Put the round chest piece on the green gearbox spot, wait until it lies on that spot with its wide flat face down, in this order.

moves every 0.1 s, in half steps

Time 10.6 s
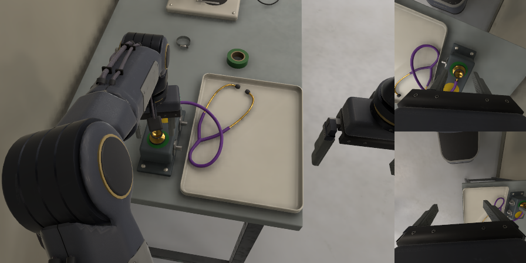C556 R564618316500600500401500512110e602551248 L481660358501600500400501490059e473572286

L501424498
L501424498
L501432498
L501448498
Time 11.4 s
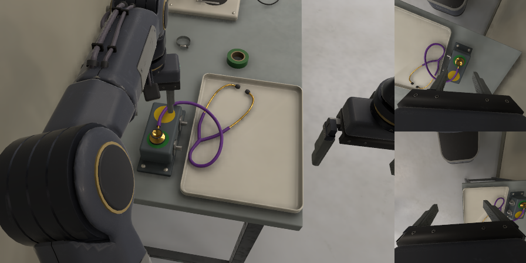C556 R564618316500600500401500512110e602551248 L482641358501600500400501490059e474568281

hold
hold
hold
hold
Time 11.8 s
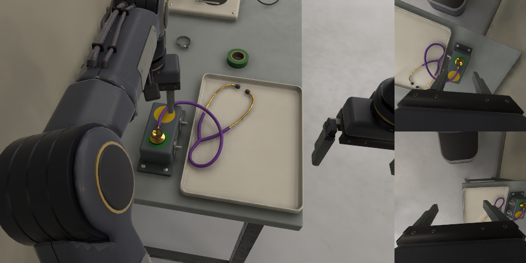C556 R564618316500600500401500512110e602551248 L482641358501600500400501490059e474568281

hold
hold
hold
hold
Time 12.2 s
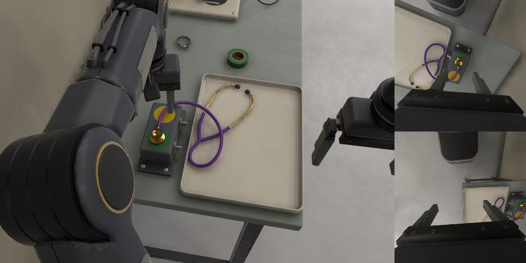C556 R564618316500600500401500512110e602551248 L482641358501600500400501490059e474568281

hold
hold
hold
hold
